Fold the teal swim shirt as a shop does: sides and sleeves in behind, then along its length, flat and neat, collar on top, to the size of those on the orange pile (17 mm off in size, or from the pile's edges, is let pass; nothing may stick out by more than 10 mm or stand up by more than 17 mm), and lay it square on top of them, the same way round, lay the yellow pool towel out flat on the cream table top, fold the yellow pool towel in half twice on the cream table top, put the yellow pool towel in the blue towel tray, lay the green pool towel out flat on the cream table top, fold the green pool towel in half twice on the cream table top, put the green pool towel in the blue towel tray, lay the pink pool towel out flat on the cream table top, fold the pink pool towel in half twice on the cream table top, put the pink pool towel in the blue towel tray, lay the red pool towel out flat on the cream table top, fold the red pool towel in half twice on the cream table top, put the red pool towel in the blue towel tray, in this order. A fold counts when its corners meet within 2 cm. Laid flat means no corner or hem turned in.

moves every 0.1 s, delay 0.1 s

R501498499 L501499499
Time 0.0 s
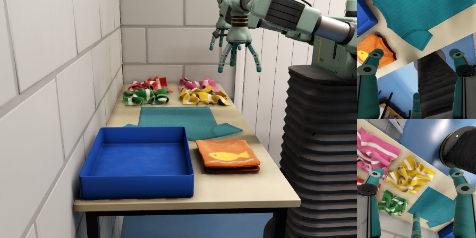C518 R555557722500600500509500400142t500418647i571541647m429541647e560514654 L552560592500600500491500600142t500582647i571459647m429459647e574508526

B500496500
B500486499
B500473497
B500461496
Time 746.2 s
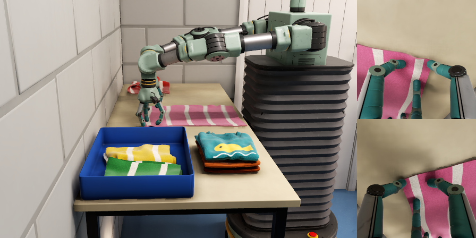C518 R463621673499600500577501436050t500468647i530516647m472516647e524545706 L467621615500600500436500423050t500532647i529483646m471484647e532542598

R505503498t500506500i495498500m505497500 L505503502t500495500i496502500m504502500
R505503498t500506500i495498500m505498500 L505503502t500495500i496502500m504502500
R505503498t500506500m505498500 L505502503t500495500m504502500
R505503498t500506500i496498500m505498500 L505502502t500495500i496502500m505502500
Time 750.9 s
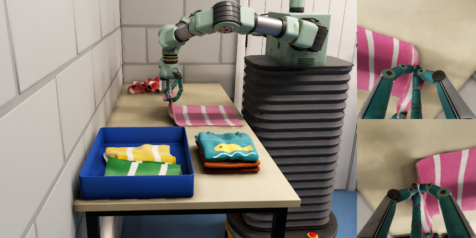C518 R486597671500600500577500436005t500496646i511508646m488507646e525526729 L490597619500600500435500424006t500503645i511491646m487492644e538513574

R528482503 L528481499
R529482503 L529482499
R530482503 L530482499
R532484503 L532484499
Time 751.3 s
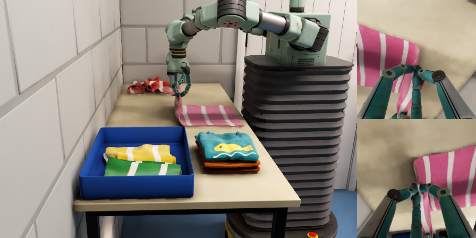C518 R495592671500600500577500436005t500496646i511508646m488507646e526522733 L498591619500600500435500424006t500503645i511491646m487492644e542508569

R533485502 L533486499
R534490502 L534490499
R533494502 L534494499
R533501502 L534500499
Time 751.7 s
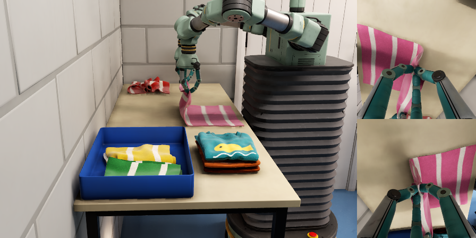C518 R505588671500600500577500436005t500496646i511508646m488507646e528519737 L508588619500600500435500424006t500503645i511491646m487492644e545503565

R533505502 L533505500
R533510503 L532509500
R532512503 L532512500e502503494
R531513503 L531513500
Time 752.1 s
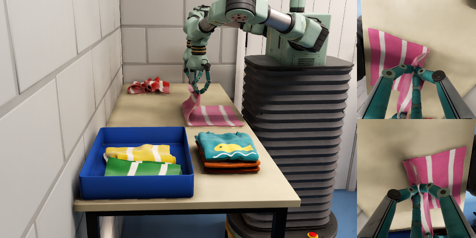C518 R515590671500600500577500436005t500496646i511508646m488507646e528520739 L518589619500600500435500424006t500503645i511491646m487492644e547503561

R530513503 L530514501
R529514504 L529514501
R528515504 L528515501
R527515504 L527515501
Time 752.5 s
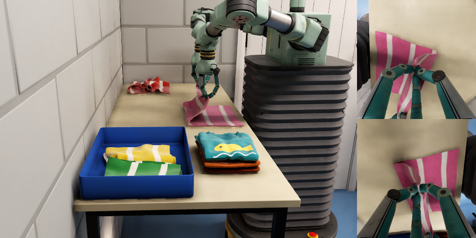C518 R523594672500600500577500436005t500496646i511508646m488507646e528523741 L527594620500600500435500424006t500502645i511491646m487492644e548504560

R526515504 L526515501
R525516504 L526515501
R525516504 L525516501
R523516504 L523516501
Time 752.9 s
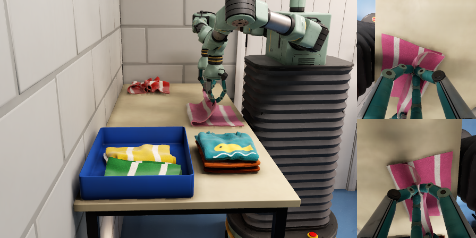C518 R531599672500600500577500436005t500496646i511508646m488507646e528527741 L534599620500600500435500424006t500502645i511491646m487492644e547507559

R522516504 L522516501
R520516503 L520516501
R520516503 L520516501e495511503
R519516503 L518516500e495511504
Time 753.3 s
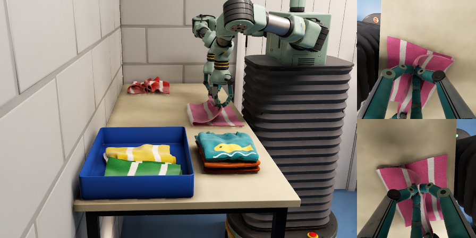C518 R538605673500600500577500436005t500496646i511508646m488507646e528531741 L541604621500600500435500424006t500502645i511491646m487492644e546511560

R518515503 L518515500
R516514503 L516514500
R515513503 L515514500
R513513503 L513513500
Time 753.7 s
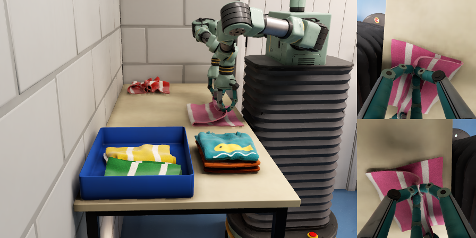C518 R543610673500600500576500436005t500496646i511508646m488507646e528536740 L546609621500600500435500424006t500502645i511491646m487492644e544514561

R512512503 L512512500
R511511502 L511510500
R510509502 L510509500
hold
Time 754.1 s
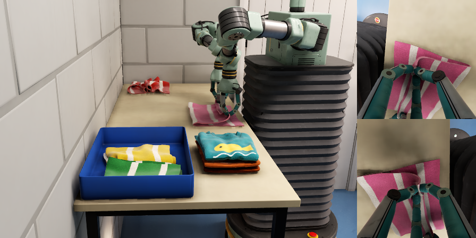C518 R546614674500600500577500436005t500496646i511508646m488507646e528539740 L549613621500600500435500424006t500502645i511491646m487492644e543518562

hold
hold
R502500502
hold
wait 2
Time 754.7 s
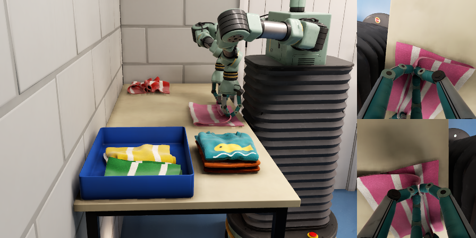C518 R547615674500600500576500436005t500496646i511508646m488507646e528541739 L550615622500600500435500424006t500502645i511491646m487492644e542520562

R500500502t500530476i463477465m536479467 L501501498t500471477i463524465m533519471
R499502502t500517486i474483479m526485480 L499502498t500484487i474518479m523514483
R497503502t500493497i497497495m504498495 L498503497t500509498i496505495m503502497
R497503502t500477500i513506500m489507500 L498503497t500524501i512496500m489494502
Rt500476501i515509501m486509501 Lt500526501i514493500m488492502
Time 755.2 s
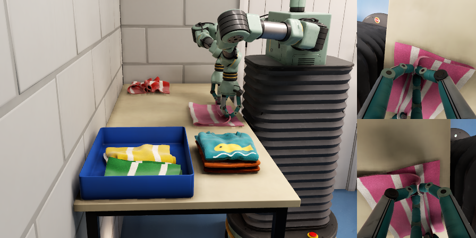C518 R546616674500600500577500436009t500491645i512506645m487506645e528541739 L550615621500600500435500424011t500508645i513493646m486492645e542520562

Rt500478502i516511503m485510503 L500501499t500524501i515491501m487492502
Rt500492501i507505502m492504502 Lt500509500i507495501m493496501
Rt500499500i502501500m498501500 Lt500500501i502499501m498499501
Rt500503500i499499500m501499500 Lm501501500
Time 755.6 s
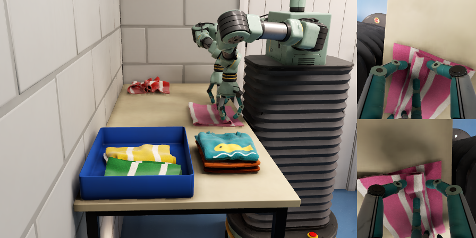C518 R546616674500600500576500435046t500469647i527516647m473515647e528541740 L549616621500600500436500424047t500532646i526485646m474485647e543521561

Rt500502500
Lt500499500i499500500
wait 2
R501499500
hold
R500500499 L499499500
R499500499
hold
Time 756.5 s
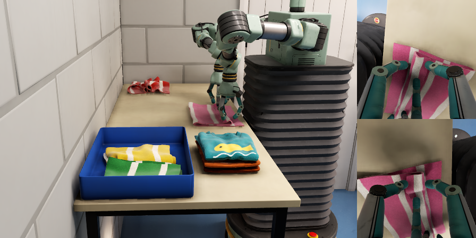C518 R546616674500600500576500435043t500471647i526515647m475515646e528542740 L549616621500600500436500424043t500529647i525485647m475485647e543521562

L500499500
hold
hold
R501491500t500498500i501501500m499501500 L500491501t500502500i501499500m499499500
R501483500t500490500i509505500m491505500 L500483501t500510500i508495500m492495500
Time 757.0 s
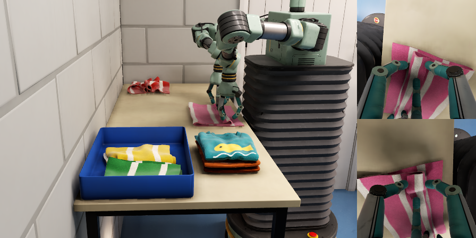C518 R545616674500600500576500435043t500471647i526515647m475515646e528542740 L548616621500600500436500424043t500529647i525485647m475485647e543521561

R499474500t500486500i512507500m488507500 L499475501t500514500i512493500m488493500e505480497
R498472499e499478502 L498472500t500511500e506476498
R496475498500499500500 L495476501500501500500i506497500
R493482498500497499500 L492481501500503500500
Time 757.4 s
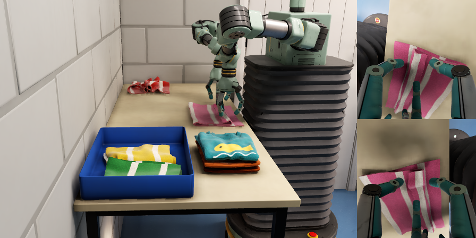C518 R545610674500600500576500435066t500459647i535520647m465520647e528537740 L548610621500600500436500424065t500541647i535480647m465480647e544516561

R488488496500493499500 L488488502500507499500
R483491495500488498500 L483491502500511498500
R479493494499483498500 L479493503501517498500
R476494493499479498500 L476494503501521498500
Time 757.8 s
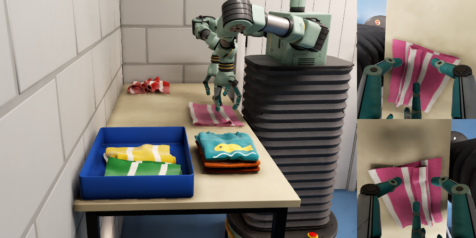C518 R541606673501600500580499440070t500457647i537522647m463522647e527532740 L544605621501600500431501428070t500543647i537479647m463478647e545511561

R474495493499477497500 L474495503501523497500
R473496492500476497500 L474497503501524497500
R474498493500477497500 L475499503501523497500
R476501493499479497500 L477501503501522497500
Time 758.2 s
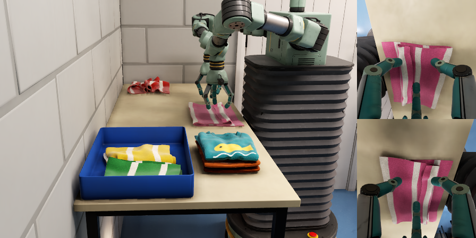C518 R533604671504600500592496461070t500457647i537522647m463522647e527529739 L536604622504600500416504446070t500543647i537479647m463478647e544509563

R479504494499480497500 L479504503502520497500
R481507494499481497500 L481506504502518498500
R482509494499483498500 L483509503502517498500
R484511494499484498500 L484511503502516498500
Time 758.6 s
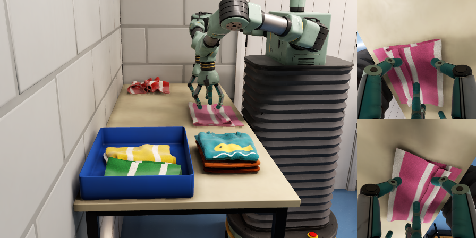C518 R526606669508600501598492483070t500457647i537522647m463522647e526528735 L529605623508600501406508466070t500543647i537479647m463478647e543510566

R486512495498486498500 L486512503502515498500
R488512496498487497500 L488512503502513498500
R489511497499489498500 L490510502501511498500
R492509497499491498500 L492509502501509498500
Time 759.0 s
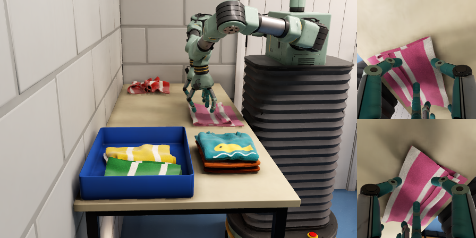C518 R521610667511599501599489500070t500457647i537522647m463522647e525530733 L524609624511599501402511483070t500543647i537479647m463478647e541514568

R495505498 L495506501
hold
R500500500500498500500
hold
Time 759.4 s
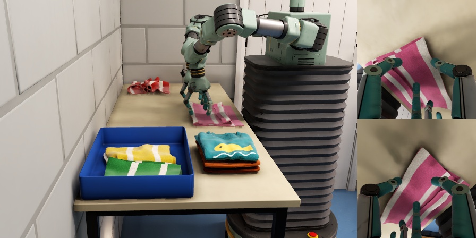C518 R518612666512599501599487508070t500457647i537522647m463522647e525531731 L522612625513599501401513491070t500543647i537479647m463478647e540516570

hold
hold
Lt500490500
Lt500485503
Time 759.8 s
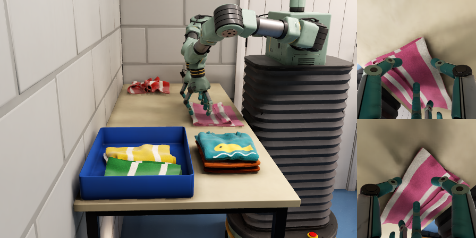C518 R518612666512599501599487509070t500457647i537522647m463522647e525531731 L522612625513599501401513491070t500542647i537479647m463478647e540516570

Lt500477498
Lt500470490
Lt500468485
Lt500473485
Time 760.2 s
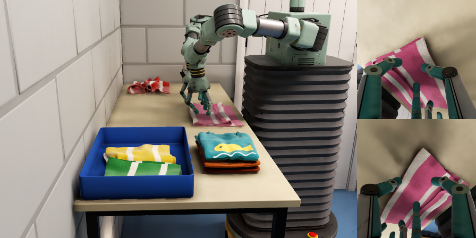C518 R518612666512599501599488509070t500457647i537522647m463522647e525531731 L522612625513599501401513491050t500513643i537479647m463478647e540516570

Lt500478487
Lt500481487
Lt500486490
Lt500492492
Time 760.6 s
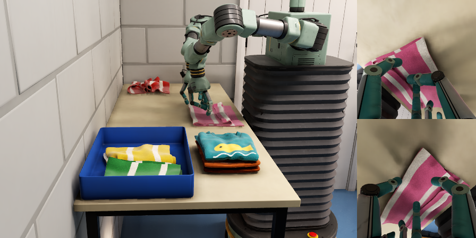C518 R518612666512599501599488509070t500457647i537522647m463522647e525531731 L522612625513599501401513491052t500484626i537479647m463478647e540516570

hold
Lt500499495
Lt500499496
hold
Rt500510500
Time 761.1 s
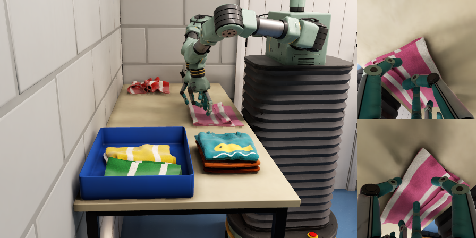C518 R518612666512599501599488509070t500457647i537522647m463522647e525531731 L522612625513599501401513491055t500479618i537479647m463478647e540516570

Rt500514504
Rt500523498 Lt500500501
Rt500530490
Rt500532485 Lt500500498
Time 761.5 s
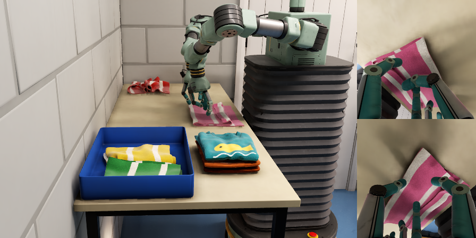C518 R518612666512599501599488509061t500470649i537522647m463522647e525531731 L522612625513599501401513491056t500478617i537479647m463478647e540516570

Rt500527486 Lt500500497
Rt500522487 Lt500500497
Rt500519487
Rt500515489
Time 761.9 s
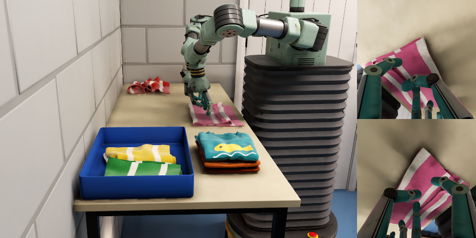C518 R518612666512599501599488509046t500506632i537522647m463522647e525531731 L522612625513599501401513491056t500478615i537479647m463478647e540516570

Rt500509492
hold
Rt500501496
Rt500501495 Lt500500501
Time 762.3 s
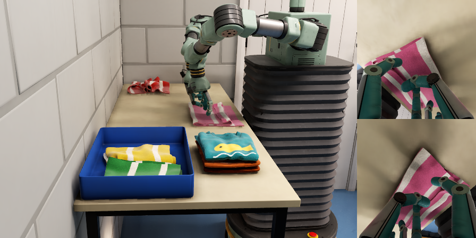C518 R518612666512599501599488509055t500521620i537522647m463522647e525531731 L522612625513599501401513491056t500478614i537479647m463478647e540516570

hold
Rt500500496 Lt500500502
R501499500t500500498
R502501500 L501501500t500500502
R502504500 L502503500
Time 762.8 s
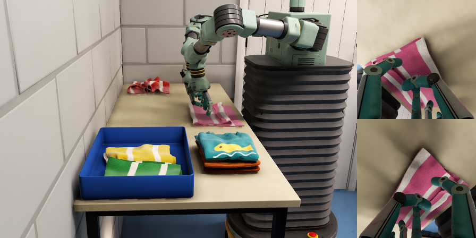C518 R518612666512599501599488509056t500521614i537522647m463522647e525531731 L522612625513599501401513491056t500478616i537479647m463478647e540516570

R503506500 L503506500t500500498
R503508500 L504508501
R505509500t500500501 L505509501
R506510501 L506510501t500500499e498505503
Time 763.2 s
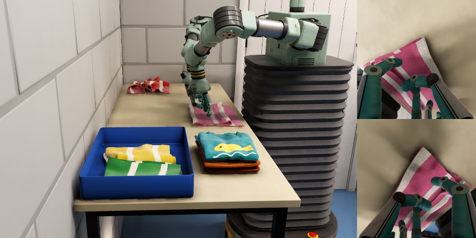C518 R519614666512599501599487509056t500522614i537522647m463522647e525533730 L522614625513599501401513491056t500478615i537479647m463478647e539517570

R508509501t500500502 L507510501
R509509501t500500502 L509509501
R510508501 L511508501
R512507501t500500498 L513507501t500500501
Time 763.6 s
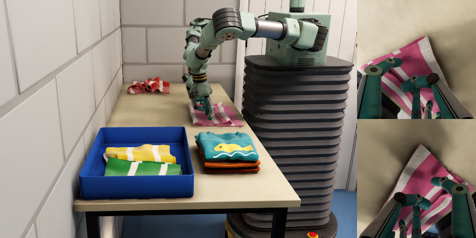C518 R521618666512599501599487509056t500522617i537522647m463522647e525535731 L524618625513599501401513491056t500478614i537479647m463478647e539519571

R515506502t500500497 L515506501
R517505502 L517505501
R519503502 L518503502t500500502
R519501502 L519501502
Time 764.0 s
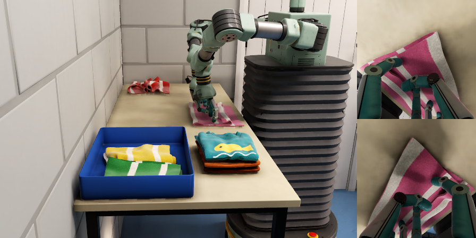C518 R525620667512599501599488509056t500522614i537522647m463522647e525537731 L529620625512599501401513491056t500478615i537479647m463478647e539520570

R520500502 L519500502t500501502
R519500502 L519499501
R519500502t500500501 L519499501500501500500t500500498
R519499502 L519499502t500500497
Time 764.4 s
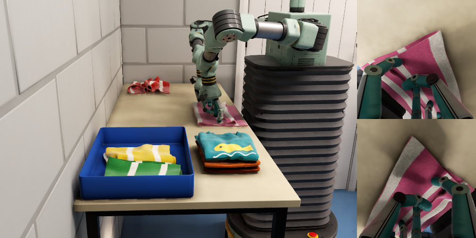C518 R531621667512599501599488509056t500522614i537521647m463521646e526538732 L534620626513599501401513491055t500479617i537479647m463478647e539520570

R519499502t500500501 L519499502
R519499502t500500501 L519499502
R519499502t500500502 L519499502
R518499502 L518499502
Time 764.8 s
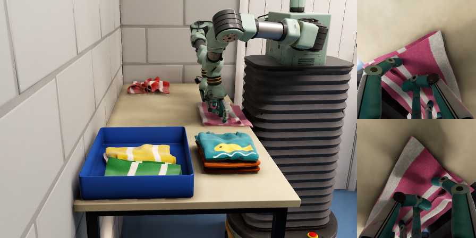C518 R537621668512599501599488508056t500522615i537521647m463521646e526539733 L540620626513599501401513491056t500479614i537479647m463478647e539520569

R517499502e500500499 L517499502
R516499502t500500498 L516499502
R515499501t500500497 L516499501t500500501
R514499501 L515499501
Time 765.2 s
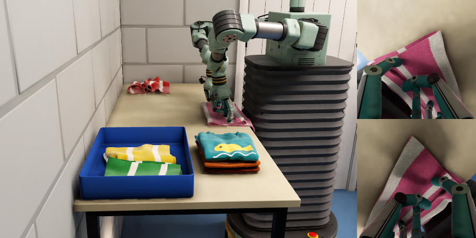C518 R542620668512599501599488509056t500522616i537521647m463521646e526539733 L545620627513599501401513491056t500479614i537479647m463478647e539521569

R513500501 L513499501t500500502
R512499501 L512499501t500500502
R511499501 L510499501t500500502
R509499501 L509499501
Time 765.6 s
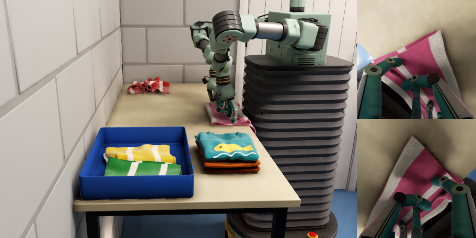C518 R545621669512599501599488508056t500522614i537521647m463521646e526539733 L549620627513599501401513491056t500479616i537479647m463478647e539521569

Rt500500501 Lt500500498
R504500500 Lt500500497
Rt500500501
R502499500t500500502
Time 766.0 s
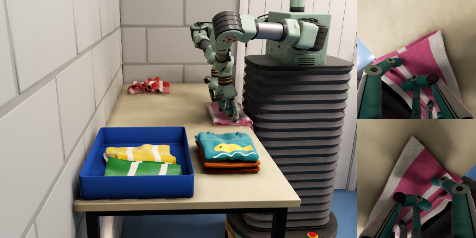C518 R547621669512599501599488508056t500522615i537521647m463521646e526540733 L550620627513599501401513491056t500478615i537479647m463478647e539521570

Lt500500499
Rt500500502
hold
Rt500500498 Lt500500501
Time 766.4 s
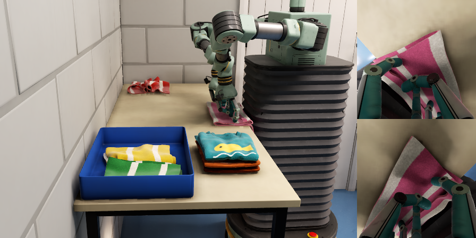C518 R547621669512599501599487509056t500522617i537521647m463521646e526540733 L550620627513599501401513491056t500478613i537479647m463478647e539521570

Rt500500497
Lt500500502
R501500500 L501500500
R501501500 L501501500t500500502
R501502500 L501502500t500500502
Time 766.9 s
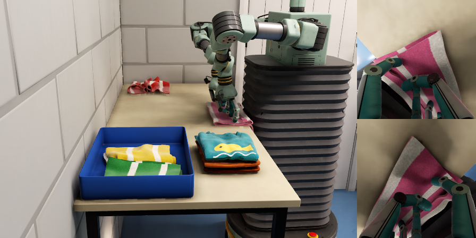C518 R547621669512599501599487509056t500522614i537521647m463521646e526540733 L550620627513599501401513491056t500478615i537479647m463478647e539521570

L501502500t500500501
R500501500t500500501 L500502500t500500498
R498501500 L498501500t500500497
R495500500t500500501 L496500500
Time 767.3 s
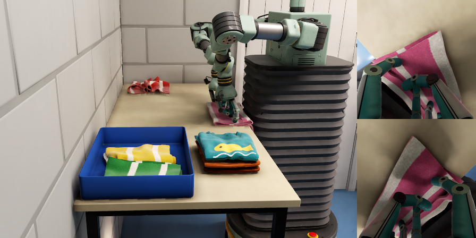C518 R547621669513599501599487509056t500522614i538522647m463521646e526540733 L550621627513599501401513491056t500478616i537479647m463478647e539522570

R492500499t500500501 L493499500
R490500499t500500502i500499500 L491499499
R489500499 L489500499
R488500499 L488500499
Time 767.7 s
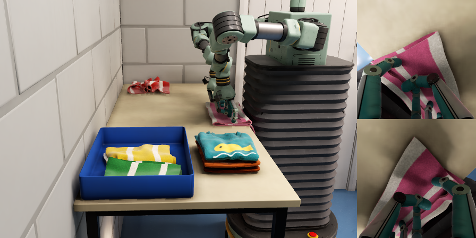C518 R545621668513599501599487509057t500522616i537523647m463523646e526540733 L548621627513599501401513492057t500478614i537478647m463477647e539522570

R487500499t500500498 L487500499t500500501
R486500499t500500497 L487499499
R485500499 L486499499t500500501
R484500499 L486500499t500500501
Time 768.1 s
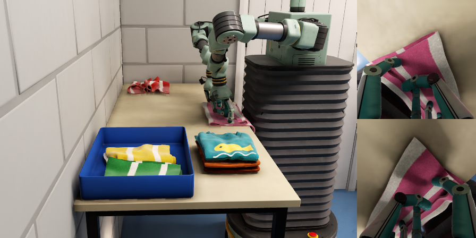C518 R541621668513599501599487509057t500522615i537523647m463523646e526539733 L544621627513599501401513492057t500478615i537478647m463477647e539522569

R484500498 L486500498t500500502
R484500498 L485500498
R484500498 L485499498
R484500499t500500501 L485500499t500500498
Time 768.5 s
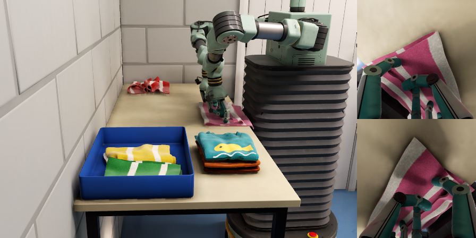C518 R536621668513599501599487509057t500522614i537523647m463523646e526539733 L539621626513599501401513491057t500478617i537478647m463477647e539522569

R484500499 L486500499t500500497
R484500499t500500501 L486500499
R485500499t500500501 L486500499
R486500499t500500502 L487500499
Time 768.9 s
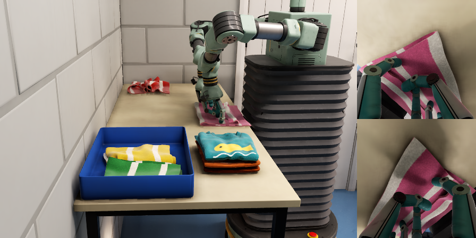C518 R531621667513599501599487509057t500522615i537523647m463523646e526538732 L535621626513599501401513491057t500478614i537478647m463477647e539522569

R486500499 L488500499
R487500499 L488500499
R488500499t500500498 L489500499t500500501
R489500499t500500497 L490500499
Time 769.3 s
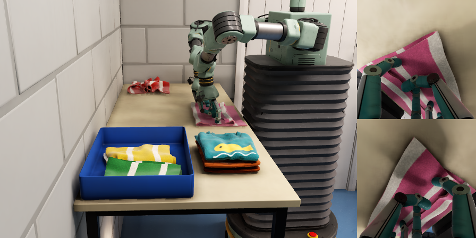C518 R527621667513599501599487509057t500522617i537523647m463523646e525538732 L530621626513599501401513491057t500478614i537478647m463477647e539522570

R490500499 L492500499t500500501
R492500499 L493500499t500500501
Lt500500502
hold
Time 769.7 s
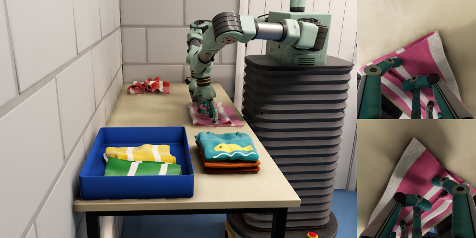C518 R524621667513599501599487509057t500522614i537523647m463523646e525538731 L528621625513599501401513491057t500478615i537478647m463477647e538522570

hold
Rt500500501 Lt500500498
Lt500500497
Rt500500501
R500499500t500500502 L501499500
R500497500 L501497500
R500495500t500499502 L501495500
R500494501 L501494500
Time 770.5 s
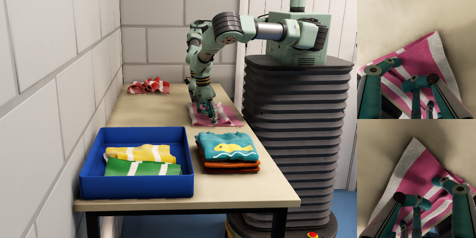C518 R523621666513599501599487509057t500522616i538523647m463523646e525537731 L527621625513599501401513492057t500478614i537478647m463477647e538522570

R501494501t500500498 L501494500t500500501
Rt500500497
Lt500500502
hold
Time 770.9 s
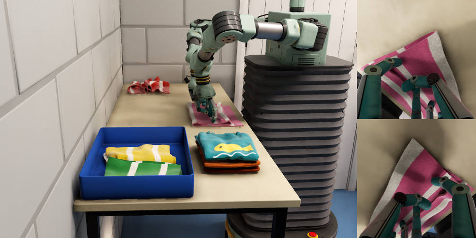C518 R523620667512599501599487509056t500522615i538522647m463522646e525536731 L527620625513599501401513491056t500478614i537478647m462478647e539521570

Lt500500502
hold
hold
R504499500t500500501 L504499501t500500498
